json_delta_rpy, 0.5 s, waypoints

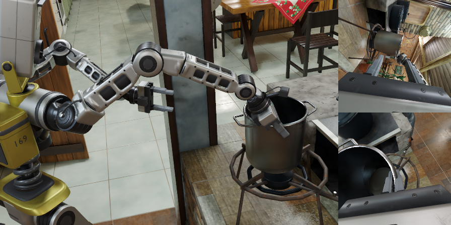R 410 -748 372, 34 -48 -81, -84 -53 -4, 4. L 412 -315 391, 30 -95 -12, 4 -12 99, 60. Camera -573 -1070 1016, 69 54 -48, 57 -82 -10

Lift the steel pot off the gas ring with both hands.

{"right": {"position": {"x": -2.2, "y": 45.7, "z": -0.8}, "rotation": {"roll": 0.0, "pitch": 0.4, "yaw": -4.3}, "grip": 0.00}, "left": {"position": {"x": 0.4, "y": -0.1, "z": -0.3}}}
